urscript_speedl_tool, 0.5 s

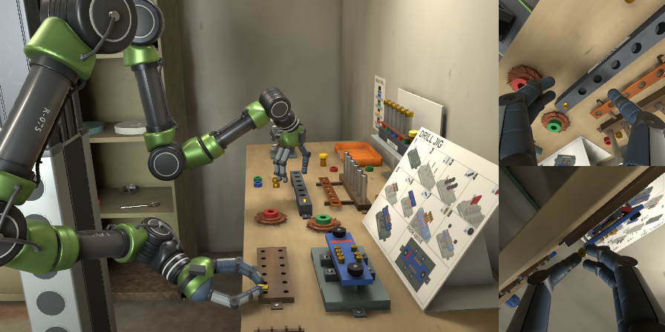R -9 491 807, 98 17 -1, 11 -54 83, 2, tips 0 -9 146, 12 13 148, -12 8 145. L 117 430 1339, 0 100 0, 75 0 66, 78, tips 0 48 146, 12 -47 147, -12 -47 147. Base. Camera 531, -1 29 96, 100 4 0

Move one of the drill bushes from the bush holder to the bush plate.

speedl(in_tool([-0.054, 0.058, 0.036, -0.01, 0.01, 0.00]), a=5) # right
rq_move(255) # right
set_thumb([0.000, 0.000, 0.000]) # right
set_index([0.000, 0.000, 0.000]) # right
set_middle([0.000, 0.000, 0.000]) # right
speedl(in_tool([0.000, 0.000, 0.000, 0.00, 0.00, 0.00]), a=5) # left
rq_move(96) # left
set_thumb([0.000, 0.000, 0.000]) # left
set_index([0.000, 0.000, 0.000]) # left
set_middle([0.000, 0.000, 0.000]) # left
set_base([0.000, 0.000, 0.000])
